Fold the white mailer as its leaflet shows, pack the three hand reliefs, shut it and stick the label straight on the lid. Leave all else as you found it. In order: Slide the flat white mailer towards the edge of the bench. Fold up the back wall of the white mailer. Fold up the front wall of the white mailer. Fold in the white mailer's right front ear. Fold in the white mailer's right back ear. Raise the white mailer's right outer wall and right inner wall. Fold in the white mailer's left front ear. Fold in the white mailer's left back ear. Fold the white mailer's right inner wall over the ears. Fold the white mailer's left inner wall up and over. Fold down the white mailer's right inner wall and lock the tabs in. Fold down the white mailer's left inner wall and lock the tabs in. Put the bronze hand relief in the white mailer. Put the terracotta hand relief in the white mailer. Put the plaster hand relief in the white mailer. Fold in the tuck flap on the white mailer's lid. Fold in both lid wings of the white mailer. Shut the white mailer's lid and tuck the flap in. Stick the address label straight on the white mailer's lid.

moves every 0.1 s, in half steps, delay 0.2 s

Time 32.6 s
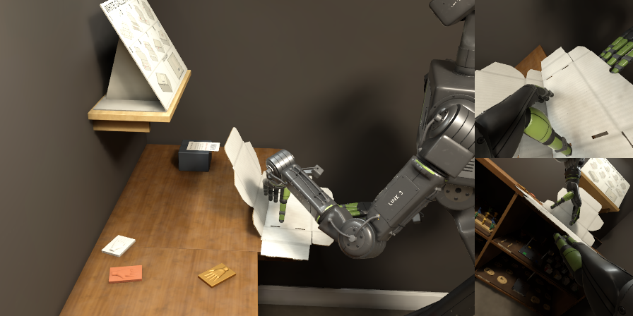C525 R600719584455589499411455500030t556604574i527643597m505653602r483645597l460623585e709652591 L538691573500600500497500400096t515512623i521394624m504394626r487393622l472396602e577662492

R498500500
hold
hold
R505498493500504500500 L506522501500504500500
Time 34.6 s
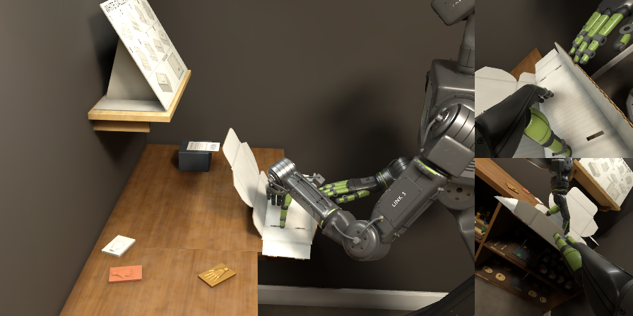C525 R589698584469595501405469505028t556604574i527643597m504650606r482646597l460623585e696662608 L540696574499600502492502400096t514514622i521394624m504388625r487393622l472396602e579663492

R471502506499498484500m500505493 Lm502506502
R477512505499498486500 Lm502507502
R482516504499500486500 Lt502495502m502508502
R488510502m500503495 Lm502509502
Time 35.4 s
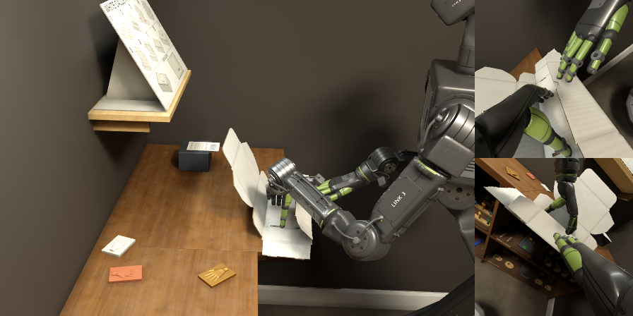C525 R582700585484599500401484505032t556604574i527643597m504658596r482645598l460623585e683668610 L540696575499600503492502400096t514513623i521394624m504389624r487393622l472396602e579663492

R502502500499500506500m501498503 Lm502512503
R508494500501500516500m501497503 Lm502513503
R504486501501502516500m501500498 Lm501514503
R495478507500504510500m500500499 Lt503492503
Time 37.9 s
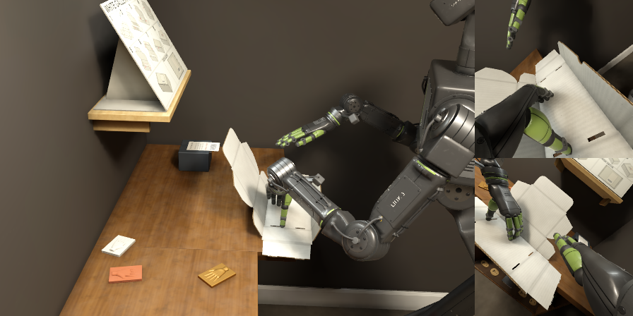C525 R565673630482598490403481489030t556604574i527643597m504654602r482645598l460623585e665661642 L540696575499600503492503400096t515512623i521394624m504394626r487393622l472396602e579664492

Rt476414544i496470519m500465516r504477517l508488512
Rt445418529m500472511r504472516l509487512
Rt448447510i499490504m500483504 Lt502491502m500511502
Rt471473498m500490502r501487505l504495504
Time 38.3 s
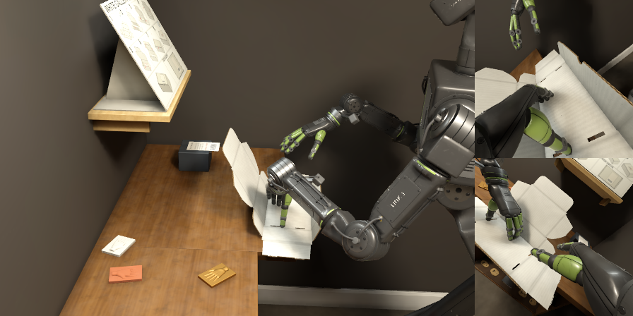C525 R565673630482598490403481489072t560528621i522610622m504620622r485624615l466614595e665661642 L540696575499600503491503400096t515512623i521394624m504394625r487393622l472396602e579664492

Rt491489497l502496503 Lt501492502
Rt494495499 Lt501493502
Lt501493501m501510502
Lt501494501
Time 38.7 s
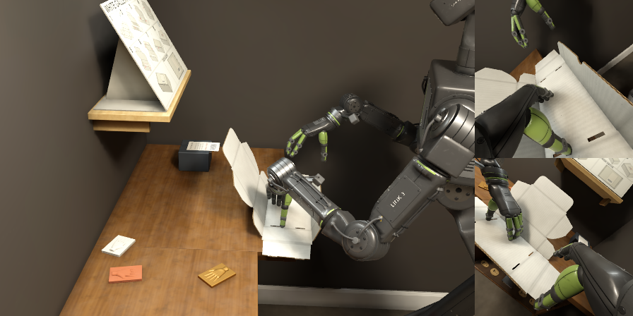C525 R565673630482598490402481489096t520489623i521601626m505607625r487607622l471606601e665661642 L540696575499600503491503400096t515512623i521394624m504395625r487393622l472396602e579664492

Lt501495501
Lt501496501
Lm501510502
hold
Lm501509502
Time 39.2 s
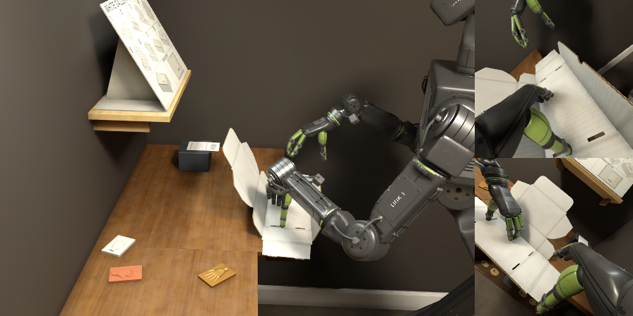C525 R565673630482598490402481489096t515488623i521601626m505606625r487607622l472605602e665661642 L540696575499600503492503400096t515512623i521394624m504394625r487393622l472396602e579664492

hold
hold
hold
Lm500508502
hold
hold
hold
hold
hold
Lm501507502
hold
hold
hold
hold
hold
Lm501506502
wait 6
Lm500506502
hold
hold
Lm500505501
hold
hold
R512522510471510508500t500510502i500496500m499492500r500493500l500495503
R525546521440524515500t500515502i500491500m499488500r500488500l500491505 Lm501505502
R534558524424530508500t500514501m500488500r500489500l501491504e560518436
R534558517422526496500i500495498m500488500r500489500l501490504e534516448
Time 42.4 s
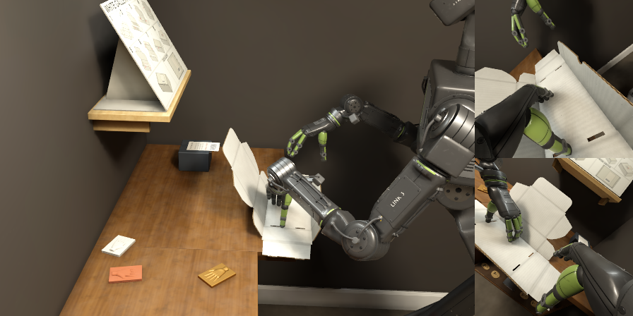C525 R566676631477594476403476498093t515492624i521597627m504602625r487603622l472602604e672662636 L540696575500600503492503400096t515512623i521394624m504394625r487393622l472396602e579663492

R526548507435520493500i500493499m500488500r500489500l500492503
R517534492452514494500t500503498i500490499m500488500r500489500l500485502
R500516461474508495500t500509499i500488500m500488500r500488500l500486501 Lm501505503
R483504438496502499500t500511500i500488500m500488500r500488500l500489500
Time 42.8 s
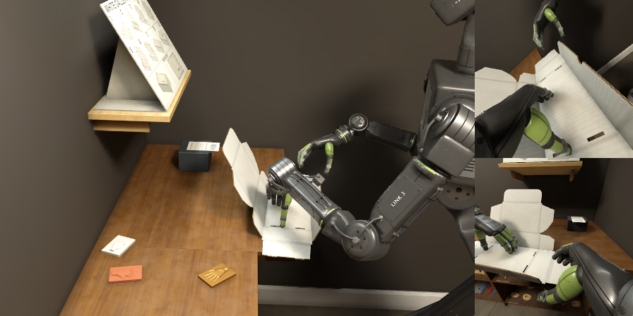C525 R573686633470571436405484527068t515504625i521588625m504586625r487587622l472590609e678665627 L540696575499600503492503400096t515512623i521394624m504394625r487393622l472396602e579663492

R457498452504500499500t500512500i500488500m500489500r500488500l500492500
R437498481504498499500t500511500i500495500m500495500r500495500l500496500
R429498491504494501500t500509500i500495500m500497500r500496500l500497500 Lt502497500
R435498483506488501500t500504500r500495500l500496500
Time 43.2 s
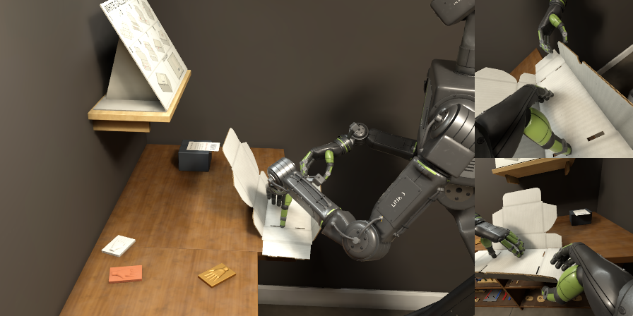C525 R567687623470568433405487530041t515516624i521572625m504571625r487573622l472574610e672668624 L540696575499600503492503400096t515511623i521394624m504393626r487393622l472396602e579663492

R449498462508480500500t501513497i500492498m500496499
R468498443510476500500t501513497 Lt502496501
R486500435509486502500t501512497i500493499m500496499r500502500l500502500 Lm500505501
R500502434507496503500t502508499e505514464
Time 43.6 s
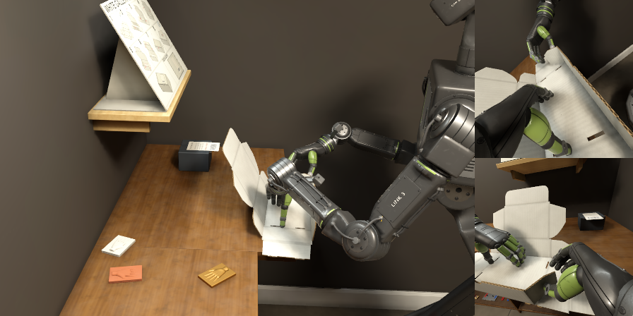C525 R555687617478571433403486517028t514525623i521566624m504568625r487568622l472570610e660669628 L540696575499600503492503400096t515512622i521394624m504393626r487393622l472396602e579663491

R514506440504500501500t500492503i500506502m500503501
R521508453504500501500t500487504
R524512468504500501500t500486503 Lt501495501
R520512479504500501500t500491501 Lm500505502
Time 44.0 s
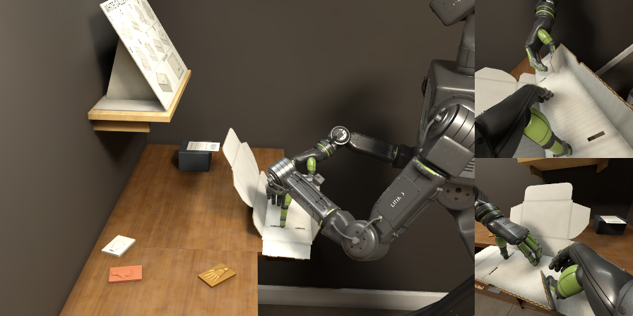C525 R556688604480574436402484512022t515530623i521566625m504567625r487570622l472572610e663671621 L540696575499600503492503400096t515512622i521394624m504394625r487393622l472396602e579664492

R502502498
R481490518
R471486539498502498500
R473488555494504499500t501500500
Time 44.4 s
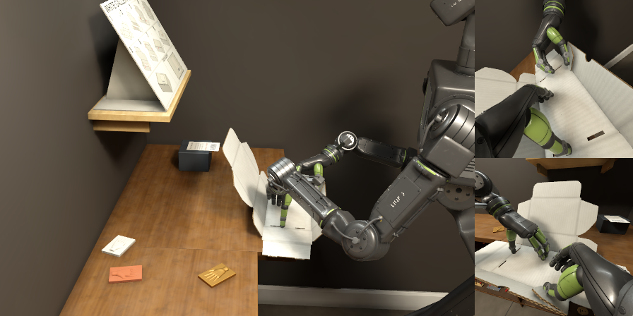C525 R559689601479575438402483512035t515520625i521569626m504569625r487570622l472572610e664671620 L540696575499600503492502400096t515511622i521394624m504393625r487393622l472396602e579663492

R485494566487506499500t500502500
R497498574485508497500t500504500 Lm500506502
R504500577485512495500t500504499
R501502573487514495500
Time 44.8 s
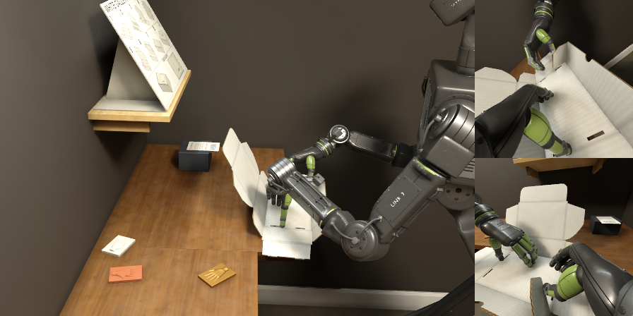C525 R554687613478571433403485516034t515521625i521569626m504569625r487570622l472572610e660669627 L540696575499600503492503400096t515511622i521394624m504393625r487393622l472396602e579663492

R480504572492518493500
R455504569498520490500
R427502552504516489500e428492515
R411502531506512489500
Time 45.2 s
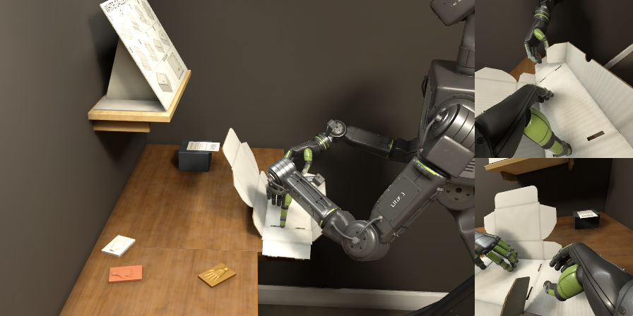C525 R551688630473567431405491529031t516524624i521569626m504569625r487570622l472572610e655667632 L540696575499600503492503400096t515511622i521394624m504393625r487393622l472396602e579664492

R412500517506510489500
R429498503508510490500
R458496464508510488500 Lm500506502
R489494431507510486500
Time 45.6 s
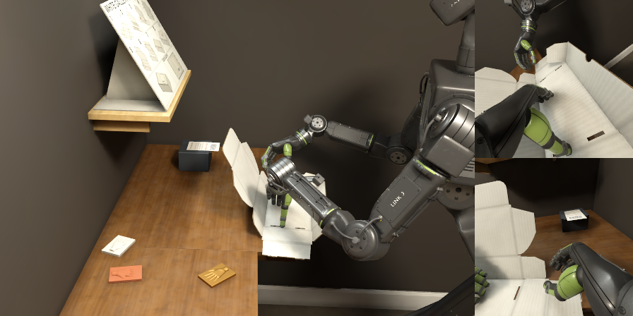C525 R533688637473571435407498537031t516524624i521569626m504569625r487570622l472572610e638665633 L540696575500600503492503400096t516512622i521394624m504393625r487393622l472396602e579663492

R532492438508512488500
R564492462508510488500
R570492471507502486500
R558494467507496484500
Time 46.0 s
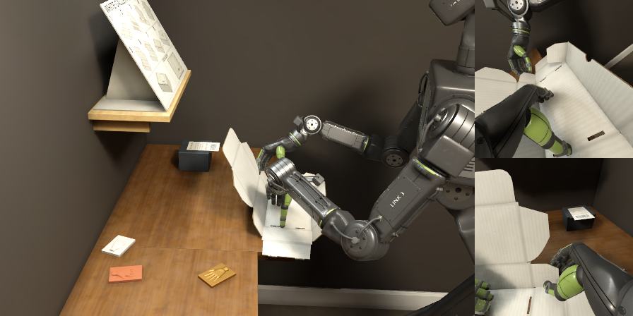C525 R535687626475577442411504545031t516524624i521571626m504569625r487570622l472572610e643668628 L540696575500600503491503400096t516512622i521394624m504393625r487393622l472396602e579663492

R532494457508490482500i500497499
R507494445510490478500
R486496435511496475500i500497499
R473502432513504475500
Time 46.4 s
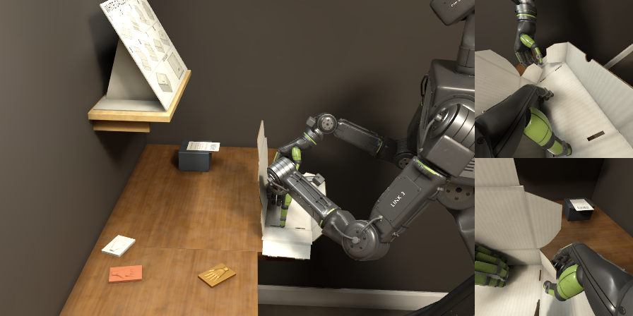C525 R546686618487584447410513542031t516524624i521570625m504569625r487570622l472572610e644668628 L540696575499600503492503400096t515512622i521394624m504393625r487393622l472396602e579663492

R465506442513510475500
R462510455513512477500e426488479 Lm500506503
R463512469512510479500i501500501e434478498
R472512483511508483500i501501501e446476507
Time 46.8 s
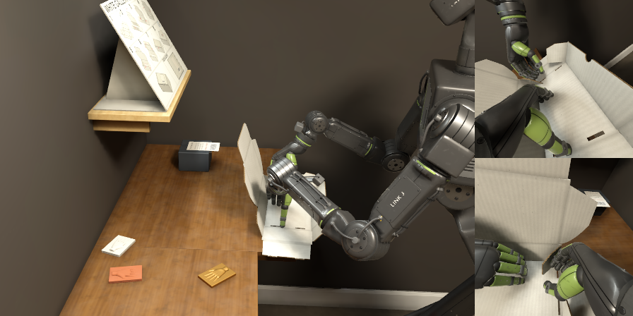C525 R541687605501589455416525548030t516524624i521568625m504569625r487570622l472572610e629667623 L540696575499600503492503400096t515512622i521394624m504393625r487393622l472396602e579663492

R494500499508504490500e476484511
R517486513502500498500
R533482530494498509500i500502500 Lt500496501
R540486545488494521500 Lm500507501
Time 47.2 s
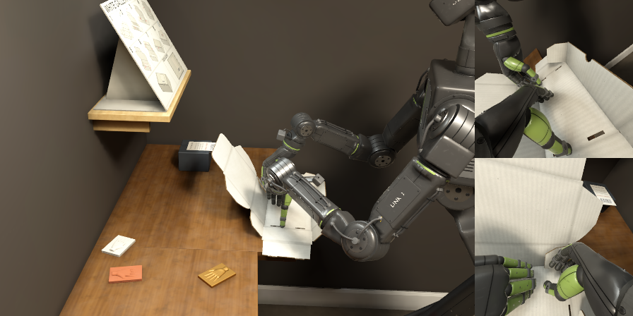C525 R537689602509592462421530554030t516524624i522568625m504569625r487570622l472572610e623664625 L540696575500600503491503400096t516511622i521394624m504393626r487393622l472396602e579663492

R538496562479486535500
R530504575470478549500
R520508577468476552500
R515510572472476549500 Lm500506502
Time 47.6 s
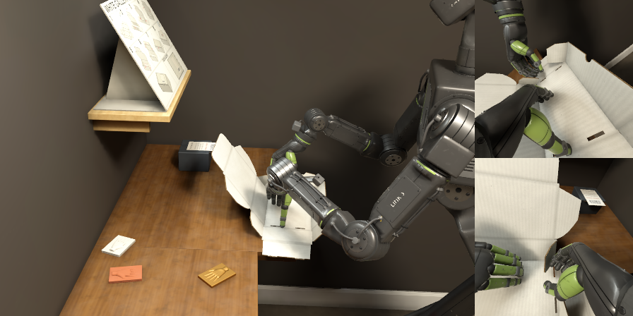C525 R545686613494587450412519544031t516524624i522569625m504569625r487570622l472572610e644666634 L540696575500600503492503400096t515512622i521394624m504394625r487393622l472396602e579663492

R510512565477478544500
R504508540487490525500
R500502510495498507500
hold
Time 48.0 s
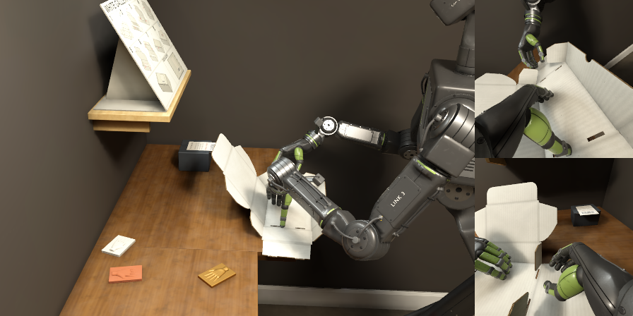C525 R547688628477570432404495528031t516524624i522569625m504569625r487570622l472572610e655663639 L540696575499600503492503400096t515512622i521394624m504394625r487393622l472396602e579663492

hold
R500498498500500500500
hold
hold
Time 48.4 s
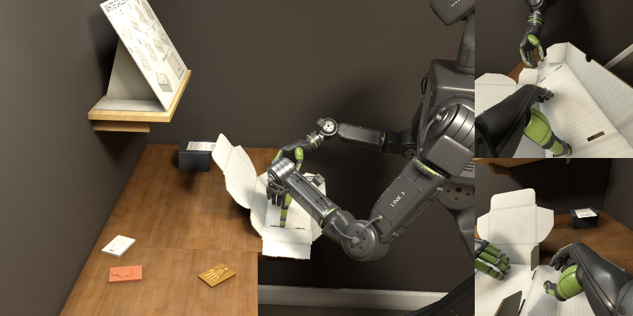C525 R547688628476569432404494527031t516524624i522569625m504569625r487570622l472572610e655663639 L540696575499600503492503400096t515512622i521394624m504394625r487393622l472396602e579663492

R498500498
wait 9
Lt501495501
hold
hold
hold
Lm501506503
hold
hold
hold
Lm500506502
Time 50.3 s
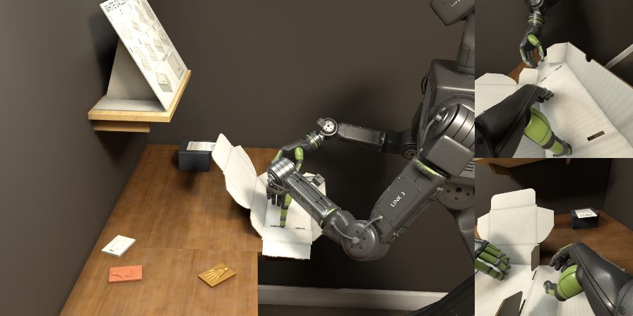C525 R547688628476569432404494527031t516524624i522569625m504569625r487570622l472572610e655663639 L540696575499600503492503400096t515511622i521394624m504394626r487393622l472396602e579663491

hold
hold
Lm500506501
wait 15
Rt499498501i500504500m500501500
Rt499483502i500521499m500512500r500505500l500501500 Lm500506503
Rt497463498i500539494m500528499r500520500l499511499
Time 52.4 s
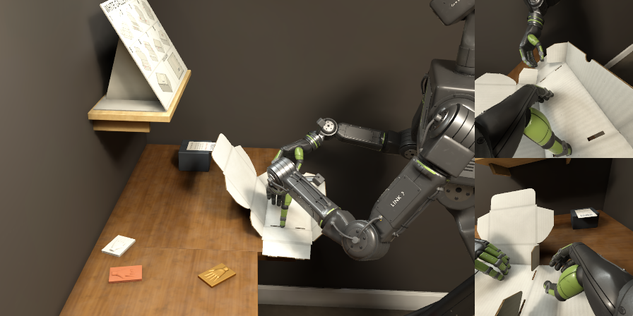C525 R547688628476569432404494527031t515524624i522570625m504570625r487570622l472572610e655663639 L540696575499600503492503400096t515512622i521394624m504394625r487393622l472396602e579663492

Rt499452488i499547486m500550488r500542493l498527495
Rt500458482i499538484m500546485r500549485l494544481
Rt501475484m500528487r501535486l497536480 Lm500506502
Rt501489491i500510493m500512492l501521484
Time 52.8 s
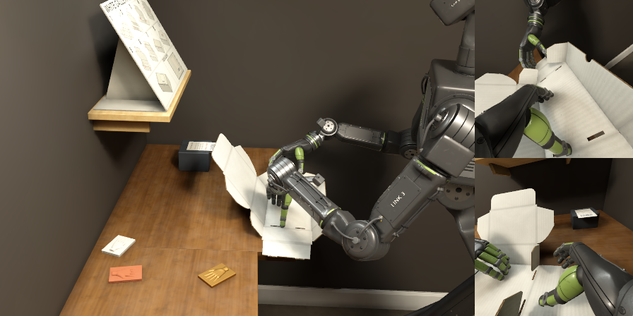C525 R547688628476569432404494527096t514482620i521615617m504609620r487601620l470592607e655663639 L540696575499600503492503400096t515512622i521394624m504394626r487393622l472396602e579663491

Rm500505496r500509494l503509491
Rt501498498l501506493 Lm500506501
hold
R521504502508494507500t501500500i500499501r500501500l500501498
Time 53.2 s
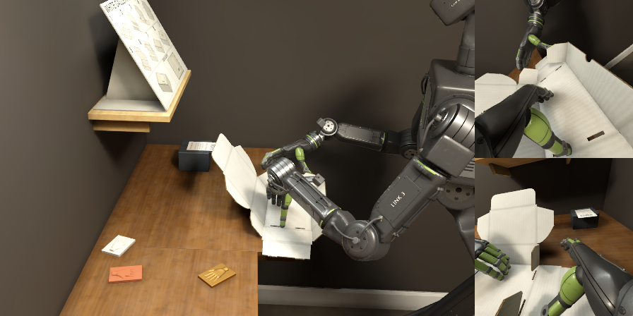C525 R547688628476569432404494527096t515464607i521630607m504629609r488629606l470622587e655663639 L540696575499600503492503400096t515512622i521394624m504394626r487393622l472396602e579663491

R571518507530482524500t500501500r500499501
R611530511545474540500m500499501e616496478
R617534510548474543500l500500501e615494461 Lt500495501
R606536506545474540500e596494451
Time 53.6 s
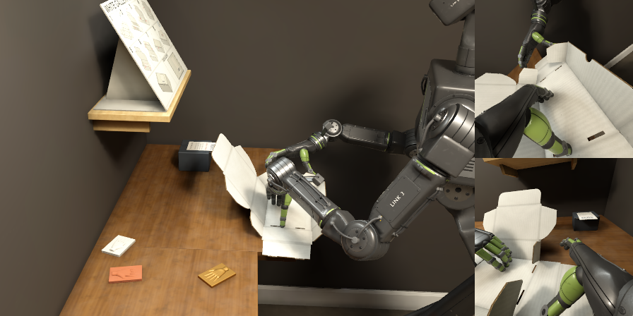C525 R557691629473575440404478517096t515464607i521629608m504630608r487630605l470624584e669663637 L540696575500600503491503400096t516512622i521394624m504394625r487393622l472396602e579663492

R591538505540476536500
R579540506536478535500
R566542504531482532500 Lm501506502
R554542503525484530500l500500499
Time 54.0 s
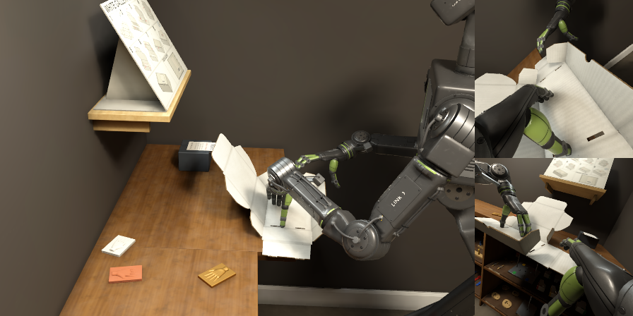C525 R579699632457581460415449488096t515465607i521629608m504629609r488630606l470624585e686662625 L540696575499600503492502400096t515512622i521394624m503393625r487393622l472396602e579663492

R539542502520486526500
R527544502513490522500l500501499
R515544501504494518500l500499501
R502544500497498517500l500499501 Lm501506503
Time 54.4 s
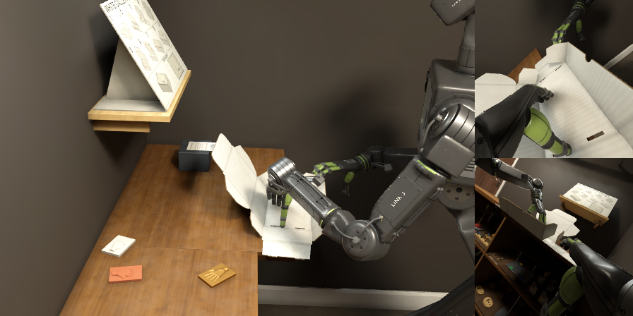C525 R590708634443576468430435470096t515465607i521629608m504629609r488630606l470624584e687665617 L540696575499600503492502400096t515512622i521394624m504393625r487393622l472396602e579663492

R487550497494500518500l500501500
R476550493493500516500l500500501 Lt502496501
R465540491494500511500l500501500
R460528494495500507500 Lm501506502
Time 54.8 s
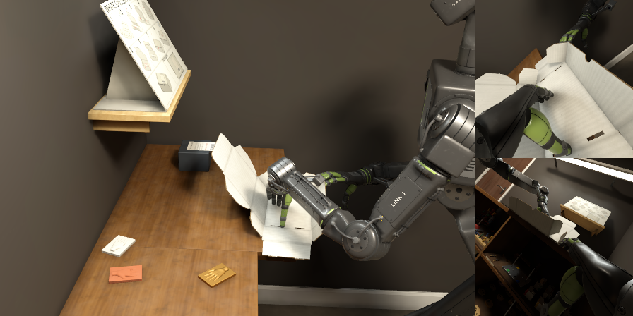C525 R589718633433566466441425471096t515465607i521629608m504629609r487630606l469625584e677670615 L540696575499600503492503400096t515511622i521394624m504393626r487393622l472396602e579663492

R459512498
R455502501500500500500
R451500502 Lm501506501
R456498503
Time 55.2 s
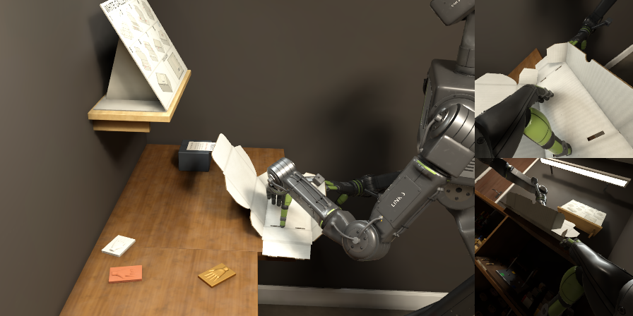C525 R581723632430561464445421473096t515465607i521629608m504629609r487630606l470623586e666672616 L540696575499600503492503400096t515512622i521394624m504394626r487393622l472396602e579663491

R476498501
hold
hold
hold
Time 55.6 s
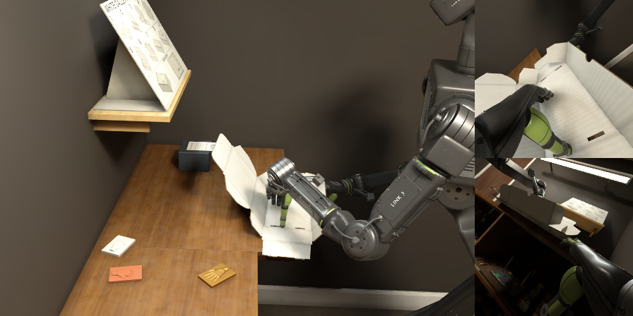C525 R573723633430561464445421473096t515465607i521629608m504629609r487630606l470623586e662672617 L540696575499600503492503400096t516512622i521394624m504394625r487393622l472396602e579663492

hold
R498500500
Lm500506502
R498500498
hold
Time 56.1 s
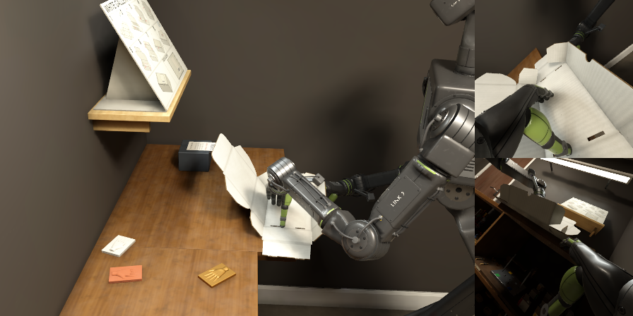C525 R574723633430562464445421473096t515465607i521629608m504629609r487630606l470623585e662672617 L540696575499600503492502400096t515512622i521394624m504394625r487393622l472396602e579663492

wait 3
R503476505503498495500t500504505i500491507m500492507r500492507l502492508
R504454511506496489500t500511509i500487510m500488509r500488510l502489511
R504444511507496486500t500511508i500487509m500488509r500488509l502488510e551486518
R500440510509496484500t500509506i500488508m500488508r500487508l500489508
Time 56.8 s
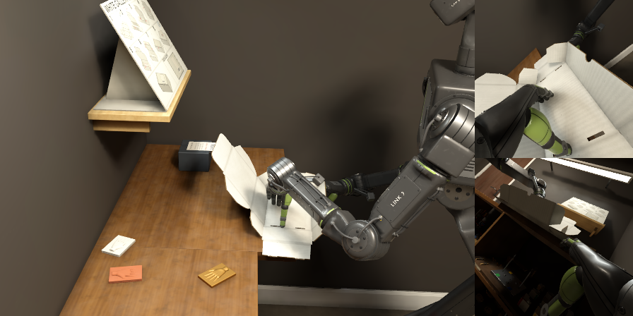C525 R574720633432564464443423471096t515467610i521624612m504625613r488626609l471618591e666671618 L540696575499600503492503400096t515512622i521394624m504394625r487393622l472396602e579663492

R497436507510492481500t500506504i500489507m500489507r500487507l500486509
R493432504512490479500i500490506m499488505r500488505l500489506
R490430502513486477500t500503502i500487504m499488502r500489502 Lm502506503
R490428500515482474500t500505503i500488502m499488500r500488501l500497501
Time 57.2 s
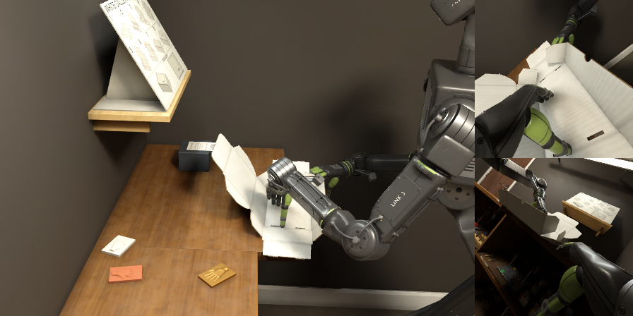C525 R575707635443575466435434462096t515478618i521609622m505608625r488609620l472600605e676667625 L540696575499600502492502400096t515511622i521394624m503393625r487393622l472396602e579663492

R489430498517480474500t500508504i500489500m500490499r500488500
R485432495517480476500t500511505i500496500m500496500r500494500l500498501
R479434490517478476500t500513503i500496500m500498500r500496500 Lm502506502
R476436483520474477500t500511502r500499500
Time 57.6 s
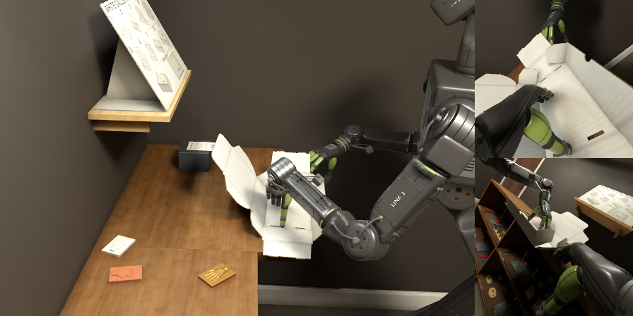C525 R574692635463588470431452445093t515485622i521594625m504592625r488594621l472595607e674658642 L540696575499600503492503400096t516511622i521394624m503394626r487393622l472396602e579663492

R473444479519474482500t500511500
R471452478517474484500t500506501i500496500m500498500 Lm502506501
R468456474516472486500t501515502i500491501m500495500
R464460473514470489500t501521500i500488500m500494499
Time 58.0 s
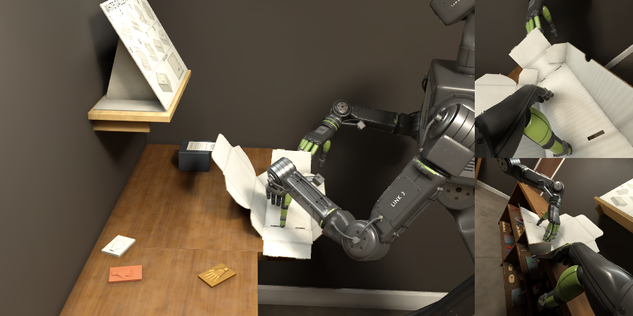C525 R569680632482596479438472427076t515500625i521591625m504591625r488592621l473594608e661650655 L540696575499600503492503400096t516511622i521394624m504394626r487393622l472396602e579663491

R465474469512470491500t501514500i500493500m500497500
R466486464511472494500t499490498i500509499m500505500
R468504456507474496500m500508501
R469514451506476499500m500508500
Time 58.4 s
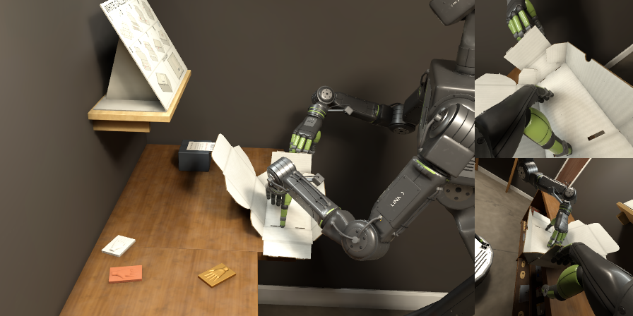C525 R562673626494599487454486412051t516518625i521580626m504585625r488592621l473594608e643648656 L540696575499600503492502400096t516512622i521394624m504394625r487393622l472396602e579663492

R475516460506480499500m500506500
R484510475504488499500
R499496496500500500500
R510484516498508500500i500502500
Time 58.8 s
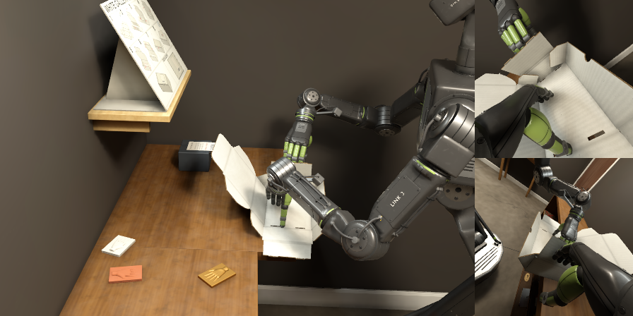C525 R557676617498600491469490405074t515502624i521590625m504593625r488592621l473594608e632649653 L540696575499600502492502400096t516512622i521394624m504394625r487393622l472396602e579663492

R514478536498510500500m500501499
R515478552500510500500
R516482574502508500500
R514486587504506499500m500499500 Lt500496501
